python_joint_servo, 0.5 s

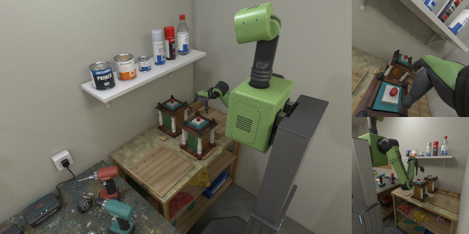R joints 3 18 141 -98 25, 448 -242 350, 20 -6 -98, 93 -30 20, 96, tips 15 -12 123, 24 105 125, 7 106 125, -10 40 66. Torso joints 854. Base. Camera -173 676 1067, 54 -60 -58, -76 -64 -5
arm.servo_j([0.059, 0.317, 2.460, -1.717, 0.434])
arm.gripper.move(0.096)
arm.move_thumb(0.015, -0.012, 0.123)
arm.move_index(0.024, 0.105, 0.125)
arm.move_middle(0.007, 0.106, 0.125)
arm.move_ring(-0.010, 0.040, 0.066)
torso.move(0.854)
base.move(0.000, 0.000, 0.000)

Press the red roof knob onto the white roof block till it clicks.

arm.servo_j([0.039, 0.318, 2.449, -1.687, 0.440])
arm.move_index(0.024, 0.106, 0.124)
arm.move_ring(-0.010, 0.040, 0.067)
torso.move(0.909)
